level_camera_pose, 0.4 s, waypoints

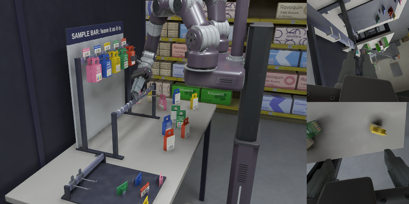R 239 402 1652, 0 100 0, 36 0 93, 94. L -81 402 1236, -28 62 -73, 68 -41 -61, 15. Base. Camera 1480, 0 35 94, 100 -1 0
R560600663500600500536500593094 L480601559472562427568459439015 B500500500

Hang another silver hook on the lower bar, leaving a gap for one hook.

L474602564472559425591493460006
